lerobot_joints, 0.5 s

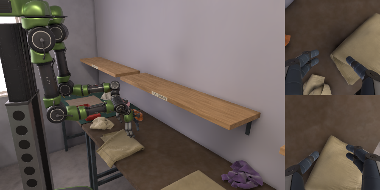R joints -15 -2 96 20 -51 127, 539 -97 908, 28 -13 -95, -57 -82 -6, 70, tips 0 -44 146, 12 43 147, -12 43 147. L joints -3 -4 99 40 -93 63, 484 125 910, 33 -7 -94, -42 -90 -8, 69, tips 0 44 145, 12 -42 146, -12 -43 146. Torso joints 767. Base. Camera 363 -1365 1607, 17 93 -33, 98 -18 0
{"right_j1.pos": -14.8, "right_j2.pos": -2.3, "right_j3.pos": 95.9, "right_j4.pos": 20.2, "right_j5.pos": -51.2, "right_j6.pos": 126.7, "right_grip.pos": 55, "right_thumb_x.pos": 0.0, "right_thumb_y.pos": -43.9, "right_thumb_z.pos": 145.8, "right_index_x.pos": 11.5, "right_index_y.pos": 42.7, "right_index_z.pos": 146.9, "right_middle_x.pos": -11.5, "right_middle_y.pos": 42.7, "right_middle_z.pos": 146.9, "left_j1.pos": -2.7, "left_j2.pos": -3.7, "left_j3.pos": 98.9, "left_j4.pos": 39.5, "left_j5.pos": -93.2, "left_j6.pos": 63.0, "left_grip.pos": 55, "left_thumb_x.pos": 0.0, "left_thumb_y.pos": 43.9, "left_thumb_z.pos": 145.3, "left_index_x.pos": 11.5, "left_index_y.pos": -42.4, "left_index_z.pos": 146.4, "left_middle_x.pos": -11.5, "left_middle_y.pos": -42.6, "left_middle_z.pos": 146.3, "t1.pos": 767.2, "forward.pos": 0.0, "left.pos": 0.0, "turn_left.pos": 0.0}

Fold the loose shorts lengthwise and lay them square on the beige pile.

{"right_j1.pos": -12.9, "right_j2.pos": 5.0, "right_j3.pos": 83.9, "right_j4.pos": 17.6, "right_j5.pos": -50.6, "right_j6.pos": 144.0, "right_grip.pos": 55, "right_thumb_x.pos": 0.0, "right_thumb_y.pos": -44.2, "right_thumb_z.pos": 145.8, "right_index_x.pos": 11.5, "right_index_y.pos": 42.5, "right_index_z.pos": 146.9, "right_middle_x.pos": -11.5, "right_middle_y.pos": 43.1, "right_middle_z.pos": 146.9, "left_j1.pos": -8.7, "left_j2.pos": 8.0, "left_j3.pos": 80.8, "left_j4.pos": 36.0, "left_j5.pos": -105.5, "left_j6.pos": 58.4, "left_grip.pos": 55, "left_thumb_x.pos": 0.0, "left_thumb_y.pos": 44.5, "left_thumb_z.pos": 145.3, "left_index_x.pos": 11.5, "left_index_y.pos": -42.8, "left_index_z.pos": 146.4, "left_middle_x.pos": -11.5, "left_middle_y.pos": -43.0, "left_middle_z.pos": 146.3, "t1.pos": 767.2, "forward.pos": 0.1, "left.pos": 0.1, "turn_left.pos": 0.0}
